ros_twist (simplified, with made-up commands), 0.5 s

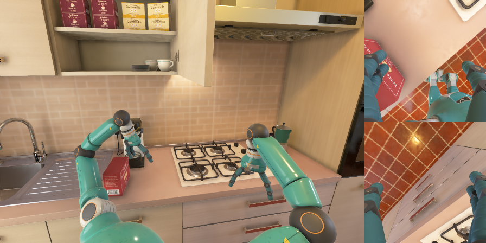R 473 -242 174, 0 0 -100, 0 100 0, 126, tips 0 -75 146, 12 74 147, -12 74 147. L 376 275 196, 32 -8 -94, 3 -100 9, 115, tips 0 66 147, 12 -66 147, -12 -66 147. Camera -175 -363 635, 79 54 -29, 57 -82 0

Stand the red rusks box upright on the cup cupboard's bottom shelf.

right_twist: {linear: {x: 0.000, y: 0.000, z: 0.000}, angular: {x: 0.00, y: 0.00, z: 0.00}}
right_gripper: {position: 0.126}
right_thumb: {thumb_x: 0.000, thumb_y: 0.000, thumb_z: 0.000}
right_index: {index_x: 0.000, index_y: 0.000, index_z: 0.000}
right_middle: {middle_x: 0.000, middle_y: 0.000, middle_z: 0.000}
left_twist: {linear: {x: -0.125, y: 0.163, z: -0.021}, angular: {x: -0.19, y: -0.48, z: 0.23}}
left_gripper: {position: 0.117}
left_thumb: {thumb_x: 0.000, thumb_y: 0.004, thumb_z: -0.001}
left_index: {index_x: 0.000, index_y: -0.006, index_z: -0.003}
left_middle: {middle_x: 0.000, middle_y: -0.006, middle_z: -0.003}
